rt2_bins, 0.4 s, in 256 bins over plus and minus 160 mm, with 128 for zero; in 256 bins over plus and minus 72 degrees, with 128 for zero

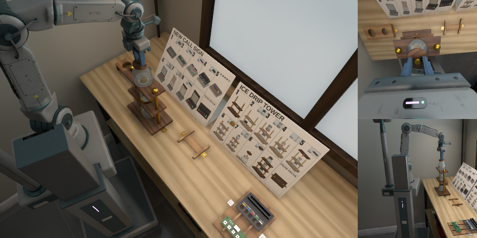R 138 -374 380, 0 -1 -100, -97 -23 0, 27. Base. Camera -584 -202 1095, 49 -23 -84, -43 -90 -1

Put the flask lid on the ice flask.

0 127 133 168 128 128 128 194 128 128 128
